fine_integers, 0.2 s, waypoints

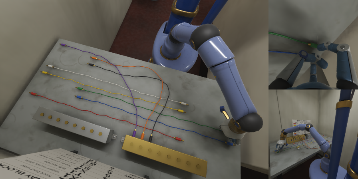R 545 363 23, 0 38 -92, -2 92 38, 29, tips 0 28 100, 17 10 133, -17 10 133. Base. Camera 706 -96 676, -34 -9 -94, -30 95 2
54499,36336,2256,-238,30752,6094,2924,0,2786,9999,1712,1032,13278,-1719,1025,13275,0,0,0

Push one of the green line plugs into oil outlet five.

54461,35919,1822,-218,30844,6013,2902,0,2780,9945,1742,1050,13251,-1747,1048,13256,0,1,0
